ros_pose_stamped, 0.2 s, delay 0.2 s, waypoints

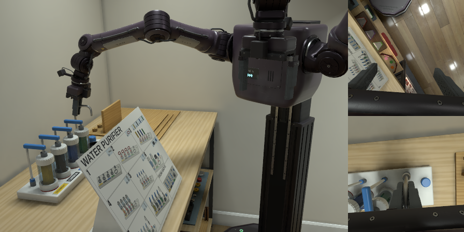R 555 -584 965, 13 -20 -97, -83 -56 0, 9. L 462 222 1178, 0 0 -100, 0 100 0, 110. Base. Camera 1113 620 1363, -64 -70 -32, -73 68 -2
right_pose: {position: {x: 0.5547, y: -0.5841, z: 0.9650}, orientation: {x: 0.876, y: -0.466, z: 0.108, w: 0.058}}
right_gripper: {position: 0.0087}
left_pose: {position: {x: 0.4619, y: 0.2218, z: 1.1779}, orientation: {x: 0.000, y: -1.000, z: 0.000, w: 0.001}}
left_gripper: {position: 0.1100}
base: {forward: 0.0000, left: 0.0000, turn_left: 0.000}

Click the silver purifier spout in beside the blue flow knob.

right_pose: {position: {x: 0.5550, y: -0.5844, z: 0.9651}, orientation: {x: 0.877, y: -0.466, z: 0.102, w: 0.055}}
right_gripper: {position: 0.0279}
left_pose: {position: {x: 0.4622, y: 0.2212, z: 1.1783}, orientation: {x: 0.000, y: -1.000, z: 0.000, w: 0.001}}
base: {forward: 0.0005, left: 0.0004, turn_left: 0.000}
